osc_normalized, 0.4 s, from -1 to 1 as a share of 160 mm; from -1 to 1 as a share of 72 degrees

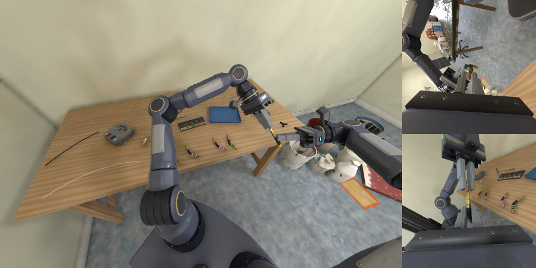R 489 -22 250, -49 85 -22, 77 30 -56, 12. L 490 36 283, -14 -79 -60, 31 54 -78, 13. Camera 38 44 656, 54 37 -76, 56 -83 0

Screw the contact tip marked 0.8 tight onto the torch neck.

[0.000, 0.000, 0.000, 0.000, 0.000, 0.000, 1.00, 0.000, 0.001, -0.002, 0.090, 0.512, 0.398, 0.76]
